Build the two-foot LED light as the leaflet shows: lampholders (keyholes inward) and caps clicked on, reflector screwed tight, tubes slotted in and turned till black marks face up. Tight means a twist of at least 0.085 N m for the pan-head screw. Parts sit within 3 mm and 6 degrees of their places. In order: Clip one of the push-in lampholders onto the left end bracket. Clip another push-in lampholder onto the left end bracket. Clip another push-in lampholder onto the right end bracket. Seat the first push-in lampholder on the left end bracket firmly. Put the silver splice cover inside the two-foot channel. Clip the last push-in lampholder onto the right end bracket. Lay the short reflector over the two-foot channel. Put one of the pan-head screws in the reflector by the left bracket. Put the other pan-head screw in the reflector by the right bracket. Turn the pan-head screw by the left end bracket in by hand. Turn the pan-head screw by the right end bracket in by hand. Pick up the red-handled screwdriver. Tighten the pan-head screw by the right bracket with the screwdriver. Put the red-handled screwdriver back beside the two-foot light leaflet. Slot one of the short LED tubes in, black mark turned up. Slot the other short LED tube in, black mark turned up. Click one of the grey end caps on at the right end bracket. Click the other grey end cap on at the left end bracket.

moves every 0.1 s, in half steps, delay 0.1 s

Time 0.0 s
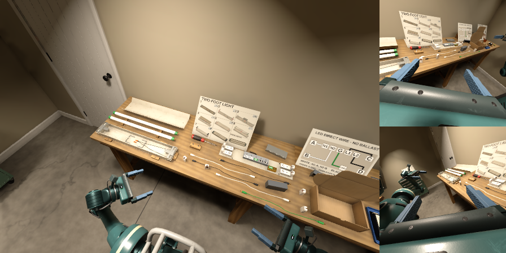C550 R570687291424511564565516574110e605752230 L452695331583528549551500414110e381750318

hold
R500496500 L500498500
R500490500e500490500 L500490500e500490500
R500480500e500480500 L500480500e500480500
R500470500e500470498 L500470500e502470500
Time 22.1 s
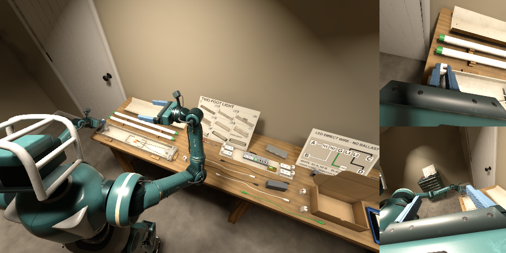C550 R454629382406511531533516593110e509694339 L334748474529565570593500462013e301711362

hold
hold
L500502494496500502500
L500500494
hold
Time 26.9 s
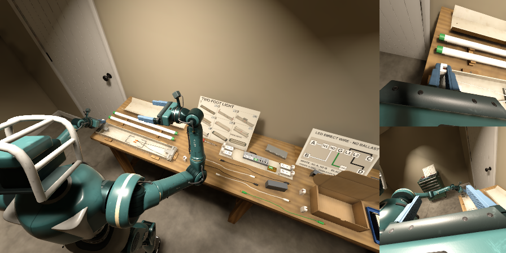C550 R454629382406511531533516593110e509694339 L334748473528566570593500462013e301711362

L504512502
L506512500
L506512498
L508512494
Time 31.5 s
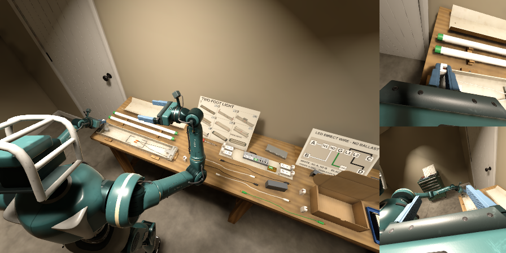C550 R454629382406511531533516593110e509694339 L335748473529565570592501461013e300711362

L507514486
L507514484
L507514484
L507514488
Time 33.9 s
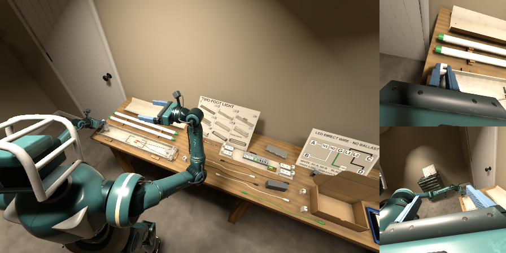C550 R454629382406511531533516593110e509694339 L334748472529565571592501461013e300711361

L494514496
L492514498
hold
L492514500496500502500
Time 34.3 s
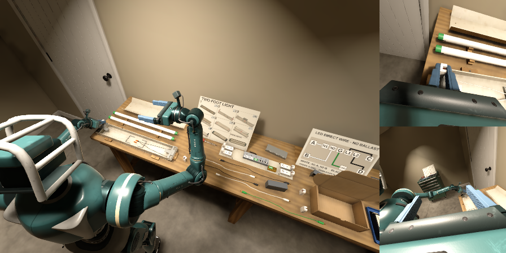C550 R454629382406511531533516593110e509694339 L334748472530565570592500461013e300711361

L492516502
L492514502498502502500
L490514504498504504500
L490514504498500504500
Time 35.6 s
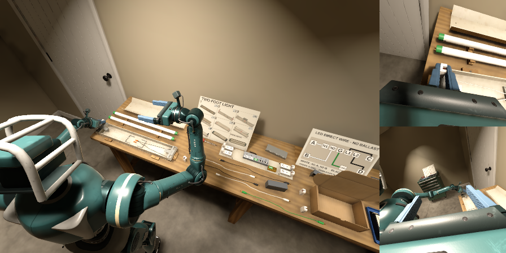C550 R454629382406511531533516593110e509694339 L334748473531565569591500460013e300710362

L496512500498494502500
L496514500498494502500
L498512500498500502500
L498512500498504502500
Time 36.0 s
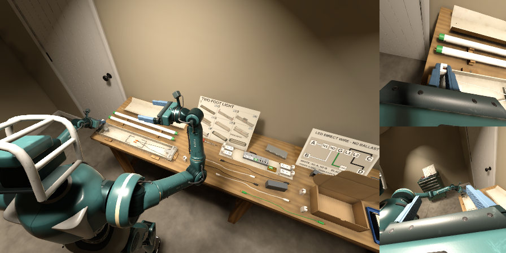C550 R454629382406511531533516593110e509694339 L334748473529565570592500462013e300711362

L496514500
L498514500498504502500
L498512502498500502500
L496512502496496502500
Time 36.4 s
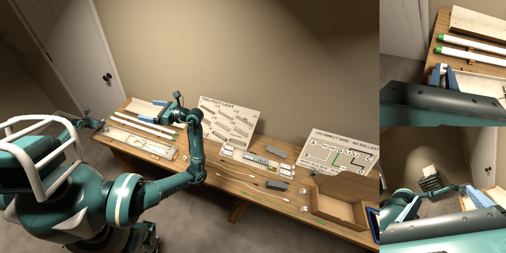C550 R454629382406511531533516593110e509694339 L334748473531565570591500460013e300710362

L496514502496494502500
L498512504498496502500
L500512502498500502500
hold
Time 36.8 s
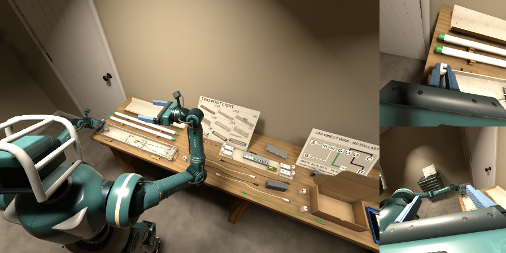C550 R454629382406511531533516593110e509694339 L334748473529566570592500462013e300710362

L500514502498502500500
L502512500500506500500
hold
L502512500498498502500
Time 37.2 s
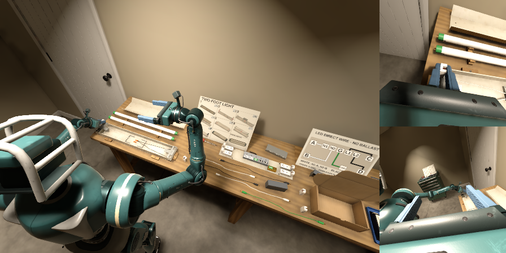C550 R454629382406511531533516593110e509694339 L334748473531565570591500460013e300710362

L502512498498494502500
L502512498498494500500
L502512498496500500500
L500512496496506500500
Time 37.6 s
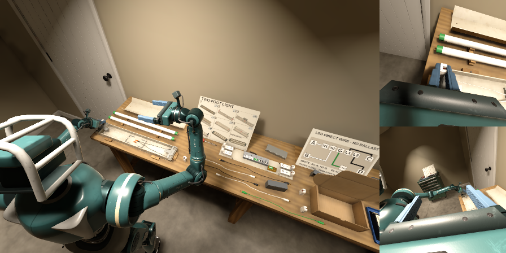C550 R454629382406511531533516593110e509694339 L334748473528565570593501462013e300711362

hold
L500514496
L498514498496496500500
L496514498496494500500
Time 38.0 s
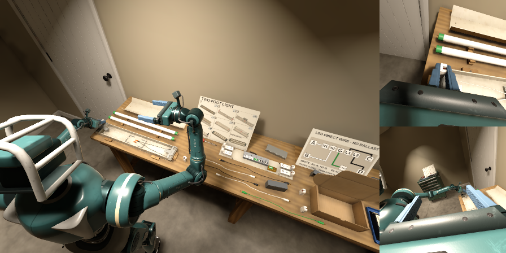C550 R454629382406511531533516593110e509694339 L334748473529565570592500461013e300710362

L498514498496498502500
L500514500496504502500
L498512500498508502500
L498514500498502502500
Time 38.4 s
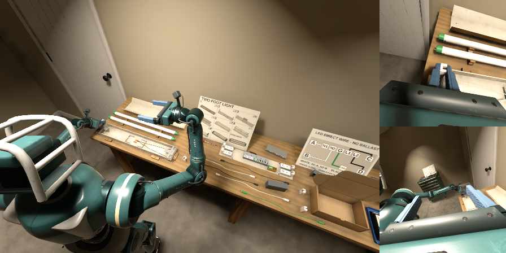C550 R454629382406511531533516593110e509694339 L334748473530565570592500460013e300710362

L500514502498496502500
L500512504498492502500
L500512502498496500500
L502514502498504500500
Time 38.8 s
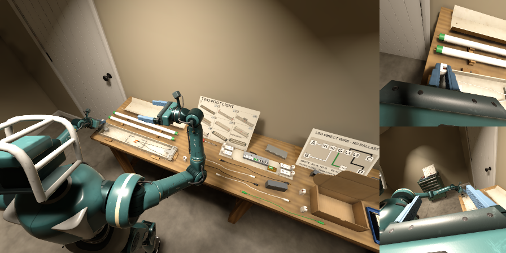C550 R454629382406511531533516593110e509694339 L334748473528565570593501462013e300710362

L504512502
L504512500498506502500
L504512498498502500500
L504512496498496500500
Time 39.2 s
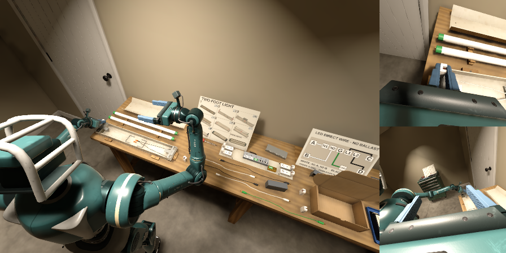C550 R454629382406511531533516593110e509694339 L334748473530565570592501460013e300710362

L504514496498494500500
L504514494
L506514492496504500500
L504512490494508500500
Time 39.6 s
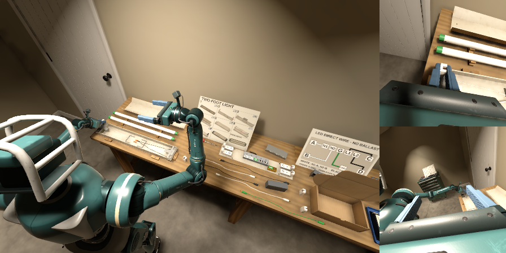C550 R454629382406511531533516593110e509694339 L334748473528564571592502462013e300711362

hold
hold
L504512494496502500500
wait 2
L500504498498498500500
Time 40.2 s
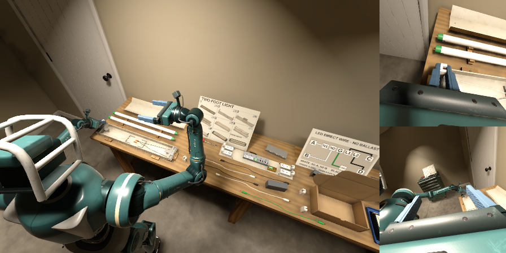C550 R454629382406511531533516593110e509694339 L334748473530565570592501460013e299710362

L502506494496498500500
hold
hold
L502508496496500500500
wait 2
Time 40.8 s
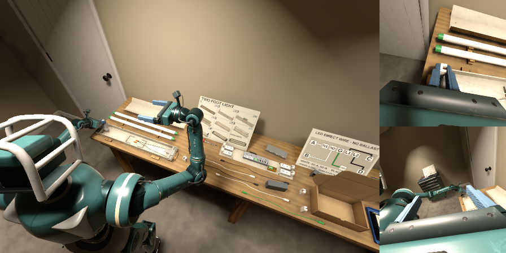C550 R454629382406511531533516593110e509694339 L334748472529565570592501461013e299710361

L500512496
L500516496
L500520496496498500500
L500524496494498500500
L500530496
L500534496
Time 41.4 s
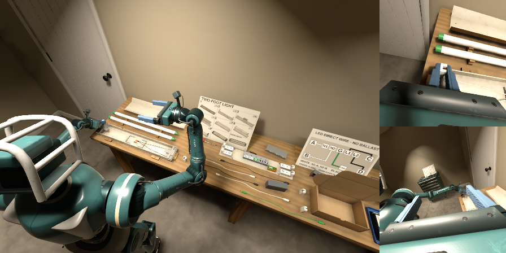C550 R454629382406511531533516593110e509694339 L334748472529565571592501462013e300711361

L500538496
L500542496492498502500
L500546496
L500552498
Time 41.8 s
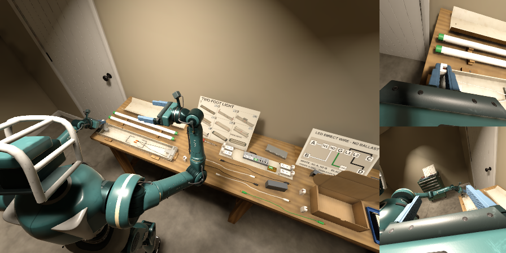C550 R454629381406511531533515593110e509694339 L334749472529564571593500462013e300711361

L500556498
L500560496488500503500
L498506506498500500500
L500504506
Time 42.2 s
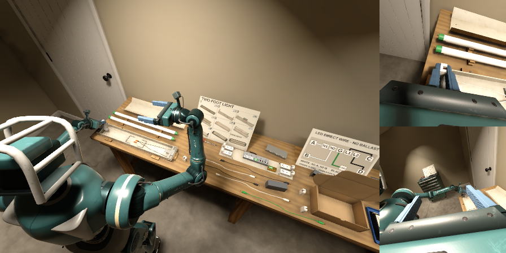C550 R454629381406511531533515593110e509694339 L334749472529563572593500462013e300711361

hold
hold
hold
hold
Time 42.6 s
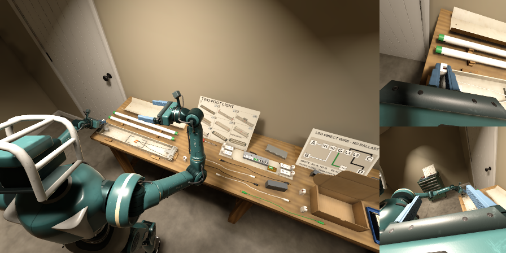C550 R454629382406511531533516593110e509694339 L334749473529563572593500462013e300711361

L498502500
L498498500
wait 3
L498500500
L498504500
L498508498
L498514498498500502500
L498518498
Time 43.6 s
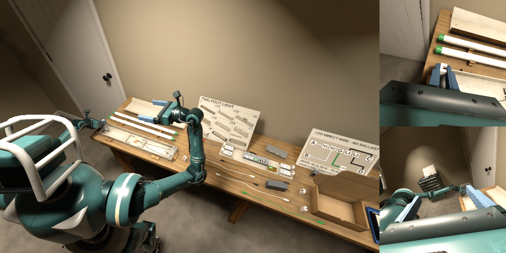C550 R454629382406511531533516593110e509694339 L334749473529563572593500462013e300711361

L498524498
L496528498494498502500
L496534498
L496538496494500504500
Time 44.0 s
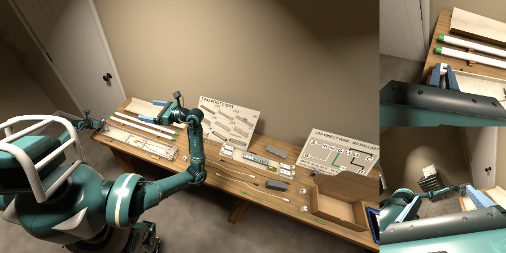C550 R454629382406511531533515593110e509694339 L334749473529563572593500463013e300711361

L496542496492500504500
L496548496
L496552496490500506500
hold
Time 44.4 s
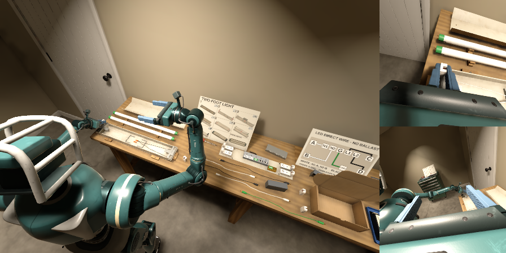C550 R454629381406511531533515593110e509694339 L334749473529563572593500463013e300711361

L496548496
hold
L496546496
hold
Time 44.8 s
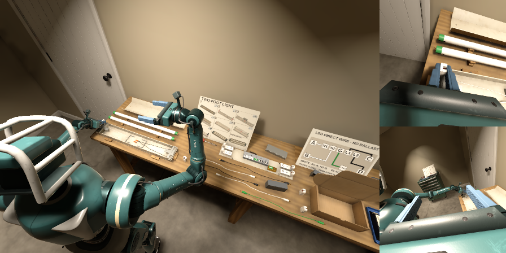C550 R454629381406511531533515593110e509694339 L334749473529563572593500462013e300711362

hold
L496542496
L496538496
L496534496
L496530496
hold
L496528496
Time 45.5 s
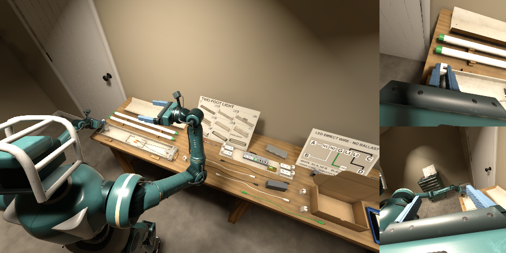C550 R454629382406511531533516593110e509694339 L334749473529564571593500462013e300711362

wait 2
L496524496
L496518496
L496512496
L496506496
hold
